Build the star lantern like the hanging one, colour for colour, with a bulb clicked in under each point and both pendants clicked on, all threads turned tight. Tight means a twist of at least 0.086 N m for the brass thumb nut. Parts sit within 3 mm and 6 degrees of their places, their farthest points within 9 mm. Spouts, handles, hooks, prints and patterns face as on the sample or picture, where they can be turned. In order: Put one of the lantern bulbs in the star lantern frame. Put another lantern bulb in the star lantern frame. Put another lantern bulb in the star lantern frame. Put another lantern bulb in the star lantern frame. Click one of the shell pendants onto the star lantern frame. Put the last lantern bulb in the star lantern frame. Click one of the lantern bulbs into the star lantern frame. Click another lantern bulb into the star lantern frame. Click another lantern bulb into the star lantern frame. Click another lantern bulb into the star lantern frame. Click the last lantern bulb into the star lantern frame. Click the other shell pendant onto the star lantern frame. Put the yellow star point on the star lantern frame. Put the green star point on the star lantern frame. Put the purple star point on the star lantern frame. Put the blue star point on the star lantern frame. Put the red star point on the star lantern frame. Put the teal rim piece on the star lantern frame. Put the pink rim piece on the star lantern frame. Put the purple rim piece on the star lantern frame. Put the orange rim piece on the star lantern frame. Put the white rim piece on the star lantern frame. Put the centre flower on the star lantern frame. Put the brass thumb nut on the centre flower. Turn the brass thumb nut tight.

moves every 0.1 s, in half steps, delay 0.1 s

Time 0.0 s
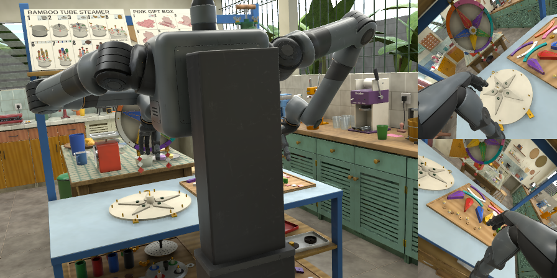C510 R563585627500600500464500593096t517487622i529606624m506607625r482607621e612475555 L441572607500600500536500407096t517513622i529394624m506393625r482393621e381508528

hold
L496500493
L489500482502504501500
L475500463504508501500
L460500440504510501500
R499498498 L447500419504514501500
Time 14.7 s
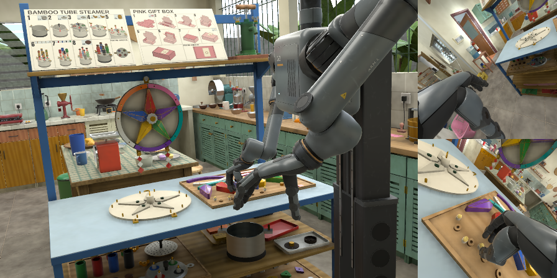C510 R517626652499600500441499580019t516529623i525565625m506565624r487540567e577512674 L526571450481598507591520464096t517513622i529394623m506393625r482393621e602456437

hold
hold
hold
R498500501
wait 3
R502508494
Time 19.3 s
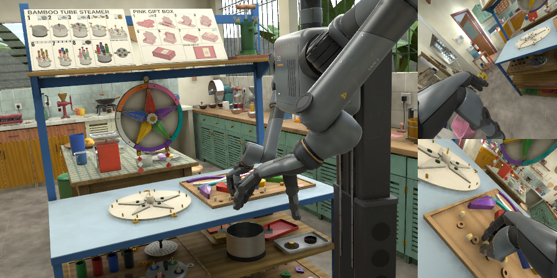C510 R517630651499600500441500581006t517535624i524558625m506556625r487540566e577516673 L526571450481598507591520464096t517513622i529394623m506393625r482393621e602456437

Rr500500497
Ri499493498r500500497
Rt501511497m500494498r500500497
R500498500r500500497
hold
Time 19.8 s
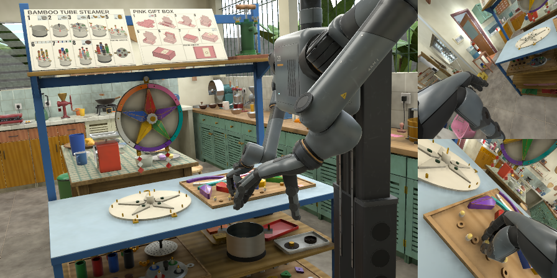C510 R517630651499600499441500581003t517536623i524557625m506555624r487540561e577516672 L526571450481598507591520464096t517513622i529394623m506393625r482393621e602456437

R500498500t501512496r500501497
R500488500
R500470500
R498446501r500501498
R496430501501498498500e480430519
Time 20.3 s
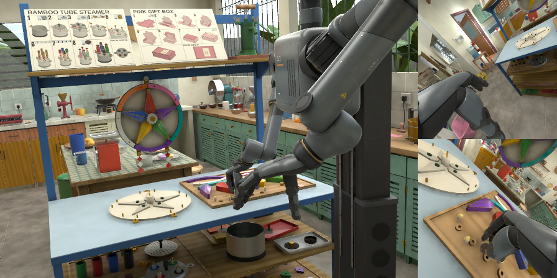C510 R517625651499600499441500581003t517537623i524557625m506555624r487541558e577514673 L526571450481598507591520464096t517513622i529394623m506393625r482393621e602456437

R479430500500492500500e466426517
R460440503500486500500
R436464506500478500500
R415486506500472500500
R402498508500468500500
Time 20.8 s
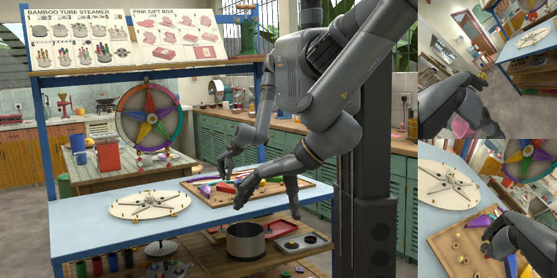C510 R506611652500600500431500572003t517537623i524557625m506555624r487542556e569497677 L526571450481598507591520464096t517513622i529394623m506393625r482393621e602456437

R395500508500466500500
R393500510500464500500
R395500508500464500500e461518497
R395498508500464500500
R393498510500464500500
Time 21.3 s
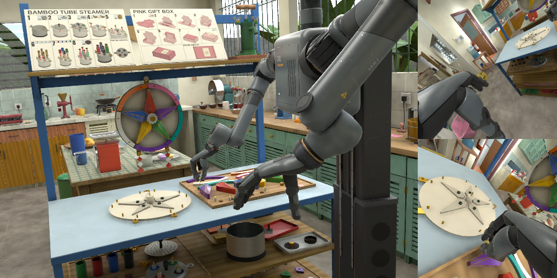C510 R478611654500600500411500546003t517537623i524557625m506555624r487542556e561503676 L526571450481598507591520464096t517513622i529394623m506393625r482393621e602456437

R393500508498464501500
R395500508499466502500
R399500510500466500500
R404502507500468500500
R419512507500472500500
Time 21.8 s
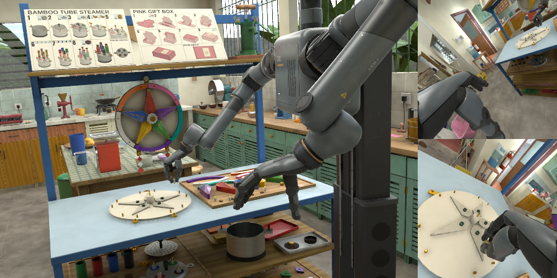C510 R449611657501600499401501515003t517537623i524557625m506555624r487542556e546510673 L526571450481598507591520464096t517513622i529394623m506393625r482393621e602456437

R438528504500478500500
R460544503501486502500
R479552502501494502500
R495544503
R500528500
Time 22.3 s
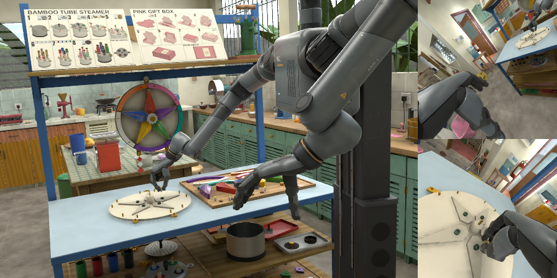C510 R437621657500600499400500500003t517537623i524557625m506555624r487542556e533518666 L526571450481598507591520464096t517513622i529394623m506393625r482393621e602456437

hold
hold
R500500500
hold
hold
R501504496499500502500
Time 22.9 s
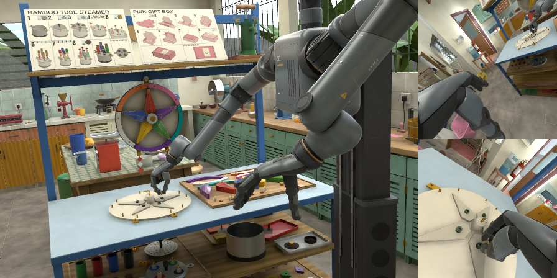C510 R437624658500600500400500500003t517537623i524557625m506555624r487542556e532522664 L526571450481598507591520464096t517513622i529394623m506393625r482393621e602456437

R502508494501500504500
R504512495501500504500
R503512497501500504500
R501512498
R500510500499500502500
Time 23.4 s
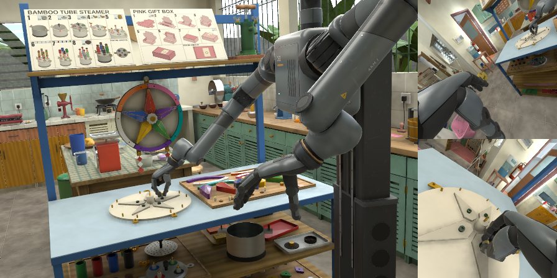C510 R437626656497600500400497500003t517537623i524557625m506555624r487542556e535526663 L526571450481598507591520464096t517513622i529394623m506393625r482393621e602456437

R500506500
hold
hold
Rt500506499i500496499m500498499
Rt500501500i500500501m500499500
Rt500499500i500501500m500501500
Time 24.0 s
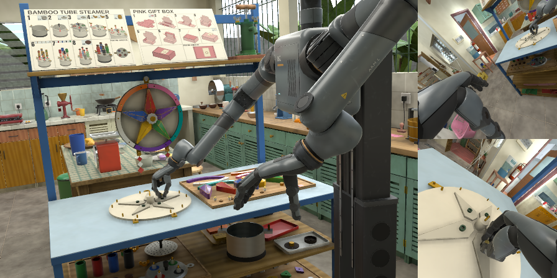C510 R437627656496600500400496500003t517536623i524557625m506555624r487542556e535527662 L526571450481598507591520464096t517513622i529394623m506393625r482393621e602456437

Rt500499500i500502500m500502500
Rt500498499i500502499m500503499
Rt500497500i500503500m500503500
Rt500494499i501506499m500509500r500499504
Rt500495501r500499505
